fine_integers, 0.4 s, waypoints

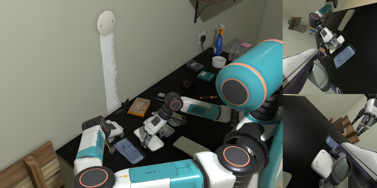R 492 -33 16, 13 -4 -99, 24 97 0, 85, tips 15 -2 122, 24 97 121, 7 98 123, -9 31 78, -18 32 70. L 550 170 125, 34 1 -94, -1 100 0, 93, tips 15 10 122, 24 -104 119, 6 -105 123, -9 -31 78, -19 -32 71. Camera -84 690 959, 54 -60 -59, -75 -66 -1
49172,-3266,1555,3626,29808,-295,8453,1521,-227,12229,2386,9698,12117,653,9753,12297,-862,3122,7781,-1822,3236,7021,55048,17049,12480,-101,27900,55,9310,1453,1003,12163,2387,-10358,11908,647,-10498,12306,-872,-3147,7788,-1887,-3228,7085

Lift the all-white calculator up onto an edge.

49162,-3272,1561,3624,29806,-301,7442,1526,272,12227,2386,9198,12217,651,9132,12297,-871,3117,7688,-1805,3283,7058,55051,17039,12483,-92,27900,54,9310,1458,1028,12155,2340,-10326,11950,663,-10499,12277,-895,-3139,7798,-1861,-3242,7112
